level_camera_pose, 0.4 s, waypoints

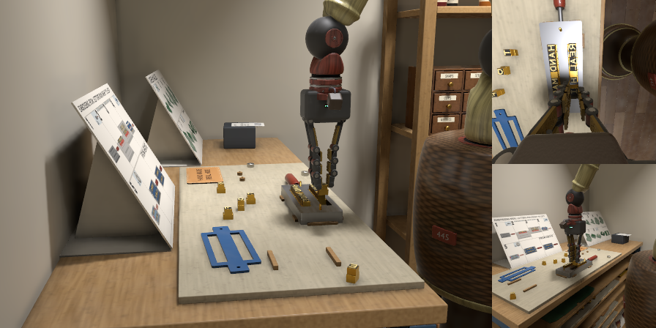R 156 271 1054, 0 100 0, 99 0 12, 14. Base. Camera 1197, 0 22 97, 100 1 0
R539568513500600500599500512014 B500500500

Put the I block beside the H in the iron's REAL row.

R539570514500600500599500512010 B501500500
